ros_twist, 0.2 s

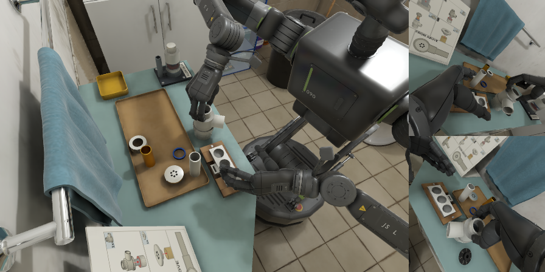R 442 -175 874, 0 2 -100, 95 33 1, 32, tips 8 23 123, 25 69 125, 6 71 125, -10 43 56, -22 41 51. L 454 13 875, -2 -94 -34, -100 1 0, 96, tips 15 12 123, 21 -106 124, 4 -106 125, -13 -107 122, -28 -104 102. Base. Camera 714 182 1392, -35 -45 -82, -82 57 4

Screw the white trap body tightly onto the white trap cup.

right_twist: {linear: {x: 0.002, y: 0.000, z: -0.001}, angular: {x: -0.02, y: 0.02, z: -1.80}}
right_gripper: {position: 0.018}
right_thumb: {thumb_x: 0.000, thumb_y: 0.000, thumb_z: 0.000}
right_index: {index_x: 0.000, index_y: 0.000, index_z: 0.000}
right_middle: {middle_x: 0.000, middle_y: 0.000, middle_z: 0.000}
right_ring: {ring_x: 0.000, ring_y: 0.000, ring_z: 0.000}
right_little: {little_x: 0.000, little_y: 0.000, little_z: 0.000}
left_twist: {linear: {x: 0.000, y: 0.000, z: 0.000}, angular: {x: 0.00, y: 0.00, z: 0.00}}
left_gripper: {position: 0.096}
left_thumb: {thumb_x: 0.000, thumb_y: 0.000, thumb_z: 0.000}
left_index: {index_x: 0.000, index_y: 0.000, index_z: 0.000}
left_middle: {middle_x: 0.000, middle_y: 0.000, middle_z: 0.000}
left_ring: {ring_x: 0.000, ring_y: 0.000, ring_z: 0.000}
left_little: {little_x: 0.000, little_y: 0.000, little_z: 0.000}
cmd_vel: {linear: {x: 0.000, y: 0.000}, angular: {z: 0.00}}
